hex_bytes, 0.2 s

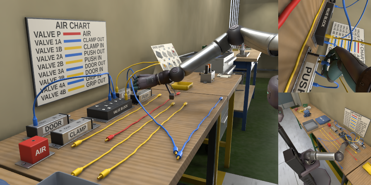R -28 296 1262, -59 43 69, -79 -11 -60, 2, tips 14 34 106, 18 58 109, 6 45 62, -10 43 56, -22 41 51. Base. Camera 366, 0 24 97, 100 2 0

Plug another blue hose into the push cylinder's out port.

7B680C7E4800800800FFF80A8277E580D7E77E6800800800800800800800800800800800800
